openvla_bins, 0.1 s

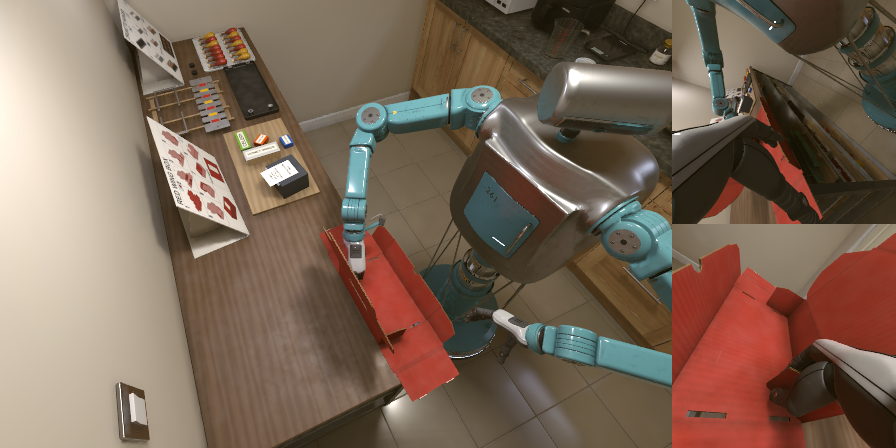R 67 158 1100, 1 57 82, -3 82 -57, 0, tips 18 40 123, 20 52 124, 5 51 124. L 387 296 900, -33 66 68, 44 74 -50, 96, tips 15 12 123, 21 -106 124, 4 -107 125. Base. Camera 1897, -1 -56 -83

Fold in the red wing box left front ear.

128 128 128 128 128 128 0 128 128 128 128 128 128 128 128 128 126 131 134 128 128 128 255 128 128 128 128 128 128 128 128 128 128 128 128
